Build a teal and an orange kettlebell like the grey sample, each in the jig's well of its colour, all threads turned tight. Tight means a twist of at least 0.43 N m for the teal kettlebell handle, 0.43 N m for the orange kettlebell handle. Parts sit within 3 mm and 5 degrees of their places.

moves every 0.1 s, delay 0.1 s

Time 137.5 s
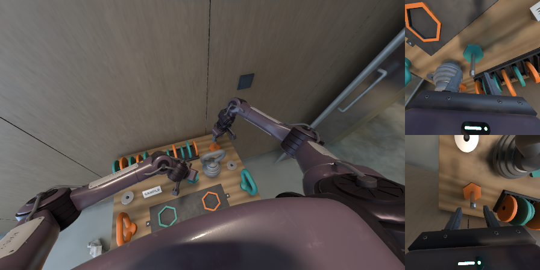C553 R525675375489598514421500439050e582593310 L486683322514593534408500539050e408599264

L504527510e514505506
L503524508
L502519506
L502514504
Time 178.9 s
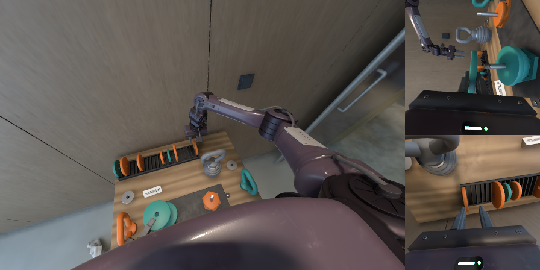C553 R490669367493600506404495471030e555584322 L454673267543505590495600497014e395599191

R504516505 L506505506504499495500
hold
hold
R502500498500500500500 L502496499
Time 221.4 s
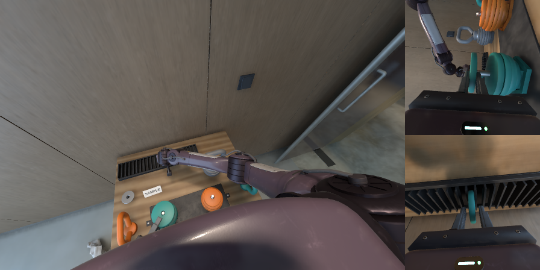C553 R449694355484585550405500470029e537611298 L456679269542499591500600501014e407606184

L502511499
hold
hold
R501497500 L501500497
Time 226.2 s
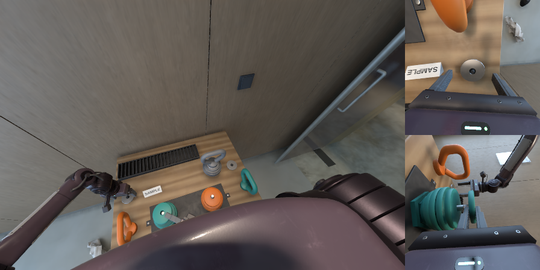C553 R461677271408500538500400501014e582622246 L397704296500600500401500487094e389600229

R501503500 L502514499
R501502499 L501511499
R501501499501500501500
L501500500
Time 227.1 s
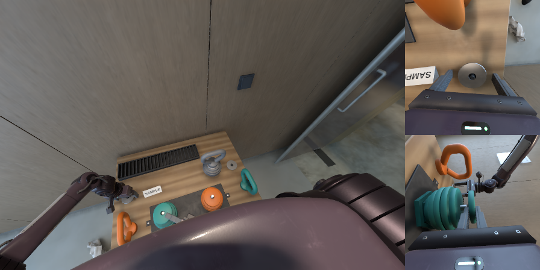C553 R461680271408500539500400500014e581623246 L397708296500600500401500487094e391602231

L502499499500500500460
hold
hold
R503500499e500501504 L501497500500500500460
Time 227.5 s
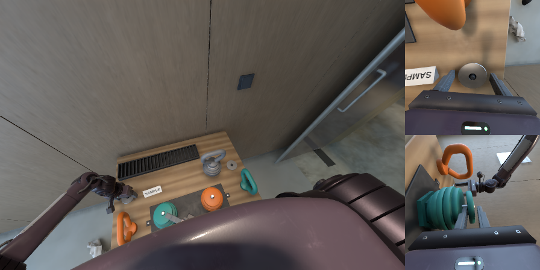C553 R461680271408500539500400500022e580623246 L397708296500600500401500487067e391602231

R512500495 L501490500500500500460
R523500491501500501540 L501481499500500501490
R532500486501499500540 L507478497500500501490
R533499486501498499540 L514479494500500500490
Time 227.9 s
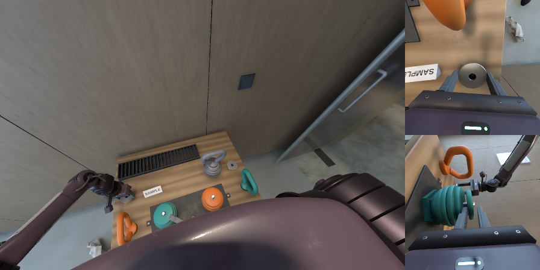C553 R471680267407500538500400499022e586621245 L399700296500600500401500487066e390600229

R534498487503495495540 L522479492
R535496488506492492540 L526478491500500500500
R534493492507489490540 L529478490
R532490495507488489538 L530478489
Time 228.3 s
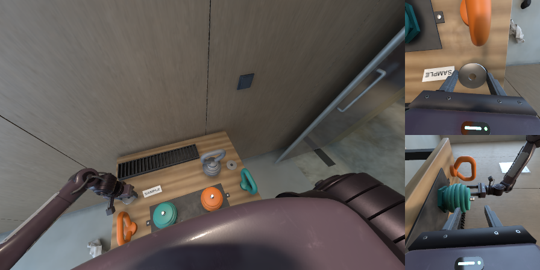C553 R483678263404508527489401492062e600613252 L408692293500600500401500487066e387599225

R530488498507488488500 L531479488
R528488500507488488500e528468532 L531479488e497495503
R527487503507488489500 L532479488e494490509
R526486506507488489500 L531480488e494489512
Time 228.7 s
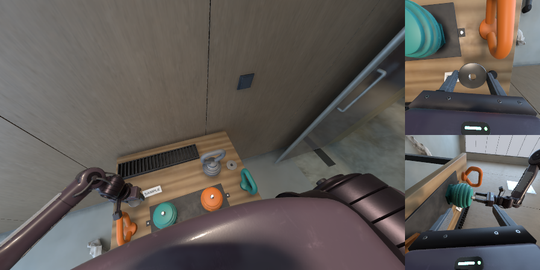C553 R497672264404526510472407476094e613598265 L424682287500600500401500487066e385597226

R526486509507488489500 L532482487e496491514
R526486511507488489500 L533483486e498493516
R527486514507488489500 L533483486e499494519
R527486516507488489500 L533485485e501495521
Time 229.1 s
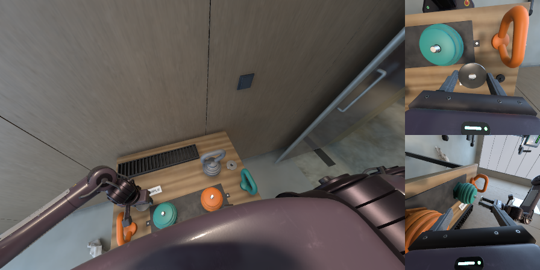C553 R509666270410542496462416461094e621580274 L438675281500600500401500487066e384593232

R528487520508488489500 L534488484e504497523
R528488524508488489500 L534491485e507498526
R528490526507488489500 L531498486e508499526
R528492529507488488500 L527504487e509499524
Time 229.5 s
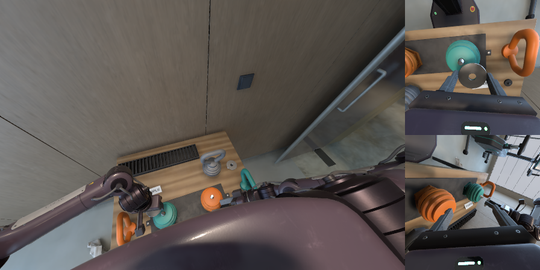C553 R520662279418556487458427446094e624563278 L451672275500600500401500487066e386592243

R527494531508489488500 L519509491e507498519
R526496533508489489500 L511510494e505498513
R524500534507488489500 L505506496e502499507
R522503535508488488500
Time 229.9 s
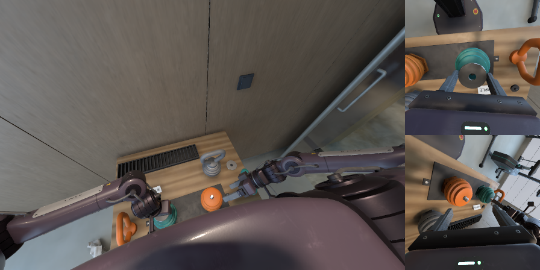C553 R532660294433572481457442431094e624556279 L457676272500600500401500487066e389592249

R520506535508489488500
R518508536508489488500
R515511536508488488500 L499500499
R513514535508488488500
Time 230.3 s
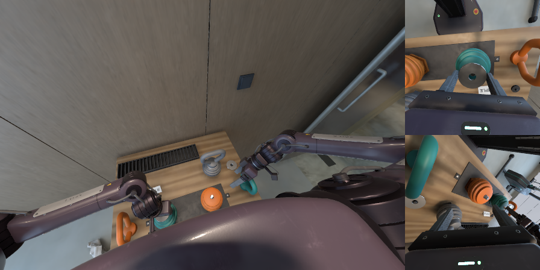C553 R541664311450585481462459417094e622563283 L457676272500600500401500487066e389591248

R511517534508489489500
R510518534508489488500
R508520533509489488500
R507521532509489488500
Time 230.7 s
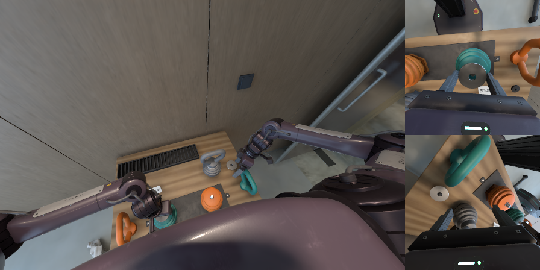C553 R546672326469594485471475407094e615575290 L457676272500600500401500487066e389591248

R507523529508488488500
R506523527508488488500
R504524525509489488500
R503524521509490488500
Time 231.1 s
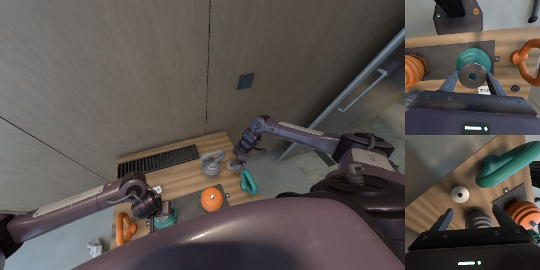C553 R549684340490599494487493401094e606584297 L457676272500600500401500487066e389591248

R503521514507491490500
R502516507506493492500
R501509502
R500503499501499499500
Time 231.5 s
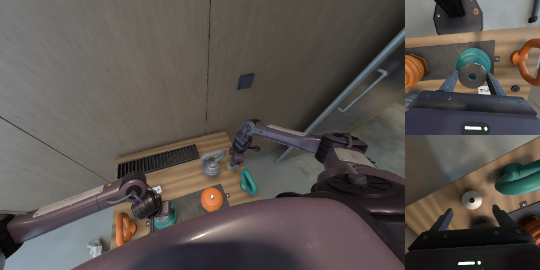C553 R550690344500600500495500400094e601588300 L457676272500600500401500487066e389591248

hold
L500499499
hold
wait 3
R498499498 L499500499
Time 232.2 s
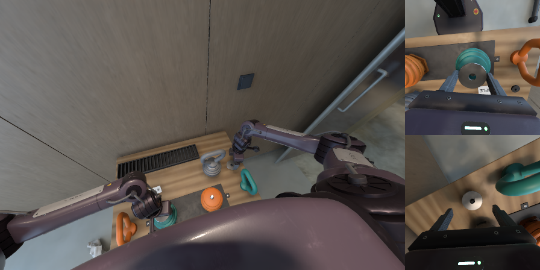C553 R550690344500600500495500400094e601589300 L457676272500600500401500487066e389591248

L498500498
hold
hold
L500499499
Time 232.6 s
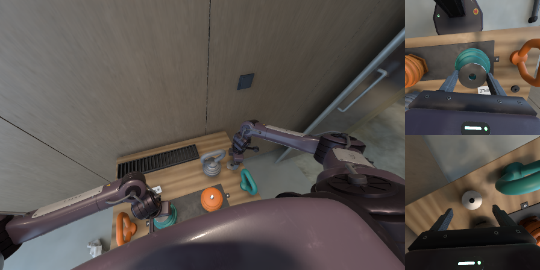C553 R549690343500600500495500400094e601589300 L456676272500600500401500487066e389591248

hold
R500507499 L500501499500500501500
R500517500 L499503498500500502500e503498508
R500523500 L499504498e502495509
R500524500501500499500 L500503499e500495506
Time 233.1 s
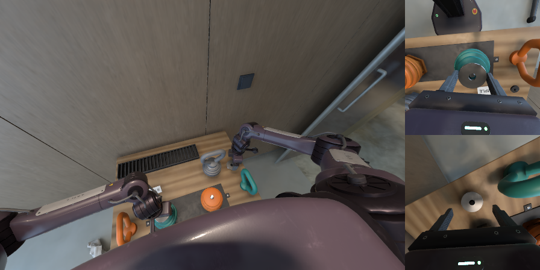C553 R549697344500600500495500400094e598591300 L456678272498600500401498487066e389591250

R500521499 L500503499e500498503
R499517498 L499504498
R500513498 L499504498
R500511499 L500503499
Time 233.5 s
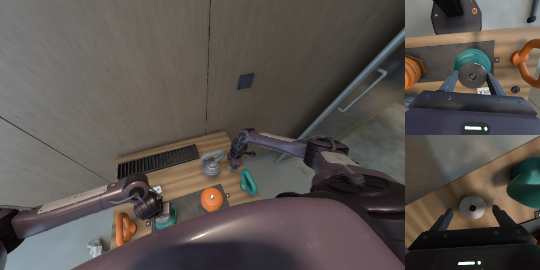C553 R549706344501600500495500400094e595595300 L456680272498600500401498487066e389590250

R500507499 L500502498
hold
hold
hold
hold
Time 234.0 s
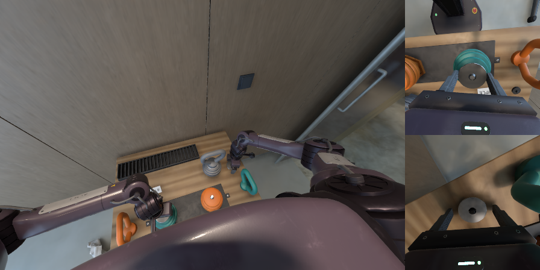C553 R549707344501600500495500400094e594596300 L456680272498600500401498487066e390591250

R500499499500500500460 L500504499
R500499499500500500460 L499508499500500500516
R500499499500500500460 L499505499
hold
